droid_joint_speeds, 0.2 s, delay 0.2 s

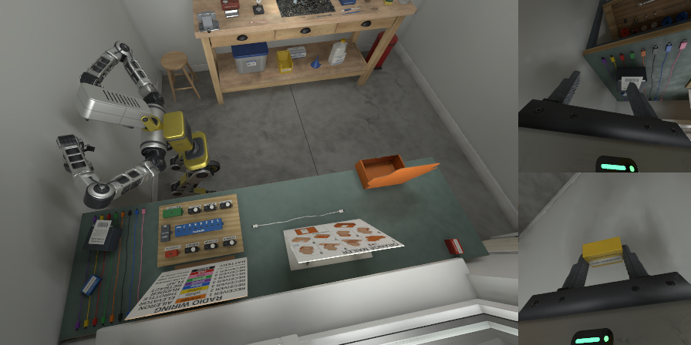R joints 151 54 -106 126 -74 99 -89, 353 -235 1063, 48 -22 -85, 42 91 0, 55. L joints 151 46 -113 119 -71 108 -65, 356 255 1061, 29 43 -85, -82 58 1, 80. Torso joints 270. Base. Camera -394 764 1941, -8 -39 -92, -98 21 0

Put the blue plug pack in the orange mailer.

[0.00, -0.03, 0.00, -0.01, 0.01, 0.00, 0.01, 0.52, 0.18, 0.72, -0.30, -0.30, -0.41, 0.08, -0.99, 0.28, -0.002, 0.002, 0.000, 0.00]
